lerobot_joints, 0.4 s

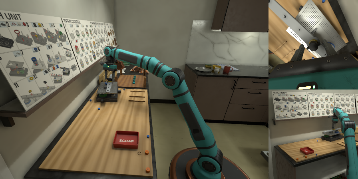R joints 33 29 55 8 98 84, 799 -449 174, 6 13 -99, 90 -44 0, 64. Camera 575 646 579, 1 -91 -42, -100 -2 2
{"j1.pos": 33.4, "j2.pos": 28.6, "j3.pos": 54.6, "j4.pos": 8.4, "j5.pos": 97.5, "j6.pos": 84.0, "grip.pos": 58}

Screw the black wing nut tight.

{"j1.pos": 32.8, "j2.pos": 31.3, "j3.pos": 50.2, "j4.pos": 5.7, "j5.pos": 104.5, "j6.pos": 42.8, "grip.pos": 58}
